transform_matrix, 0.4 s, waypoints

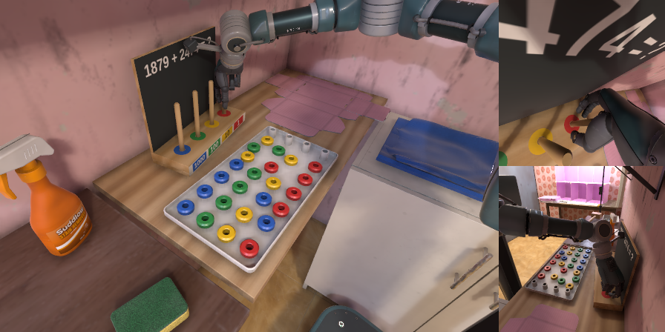R 702 -86 72, -12 8 -99, 81 -56 -15, 33, tips 16 20 124, 25 69 125, 7 68 125, -10 40 60, -22 41 54. Camera 170 425 457, 48 -59 -65, -74 -67 6
matrix: 0.571 0.812 -0.121 0.702 0.821 -0.564 0.084 -0.086 0.000 -0.147 -0.989 0.072; gripper: 0.033; thumb: 0.016 0.020 0.124; index: 0.025 0.069 0.125; middle: 0.007 0.068 0.125; ring: -0.010 0.040 0.060; little: -0.022 0.041 0.054

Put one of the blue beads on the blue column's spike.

matrix: 0.570 0.813 -0.122 0.702 0.822 -0.564 0.084 -0.086 0.000 -0.148 -0.989 0.077; gripper: 0.039; thumb: 0.015 0.017 0.124; index: 0.024 0.070 0.125; middle: 0.007 0.070 0.125; ring: -0.010 0.040 0.065; little: -0.022 0.040 0.059
